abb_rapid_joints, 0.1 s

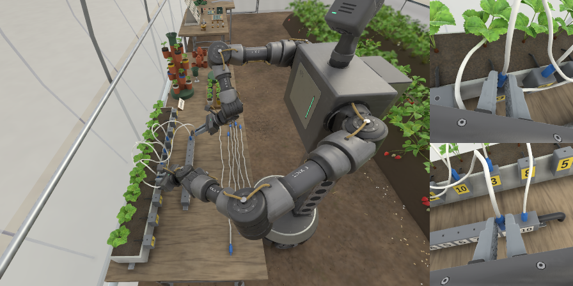R joints 97 0 -132 113 -80 -59 39, 573 -112 145, 82 -2 -57, -3 -100 0, 12. L joints 79 32 -106 82 -13 -23 -81, 740 155 129, 73 -37 -58, -45 -89 0, 12. Torso joints 778. Base. Camera 474 626 884, 1 -66 -75, -100 3 -4
T_ROB_R: MoveAbsJ [96.6,-0.4,-131.7,113.5,-79.9,-58.7,39.0], vmax, fine, tool0;
T_ROB_R: g_MoveTo 12.2;
T_ROB_L: MoveAbsJ [78.5,31.7,-105.7,81.7,-12.7,-22.9,-81.4], vmax, fine, tool0;
T_ROB_L: g_MoveTo 12.3;
Set_torso [777.6];
Set_base [0.0,0.0,0.0];

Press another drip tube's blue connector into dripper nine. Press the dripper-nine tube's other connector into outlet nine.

T_ROB_R: MoveAbsJ [91.9,-0.3,-133.9,108.7,-74.5,-62.2,33.6], vmax, fine, tool0;
T_ROB_R: g_MoveTo 0.2;
T_ROB_L: MoveAbsJ [78.6,30.0,-108.0,78.6,-13.3,-20.8,-79.8], vmax, fine, tool0;
T_ROB_L: g_MoveTo 0.2;
Set_torso [775.7];
